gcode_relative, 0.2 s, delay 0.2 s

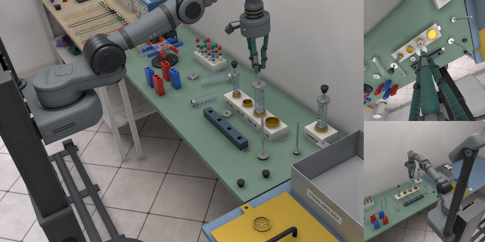R 736 -75 266, 3 -1 -100, 17 -99 2, 24. Base. Camera -49 -1160 1069, 31 73 -60, 87 -47 -13

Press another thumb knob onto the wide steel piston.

G91 G1 X0.1 Y0.4 Z-0.9 A0.0 B-0.1 C0.1 S0.0
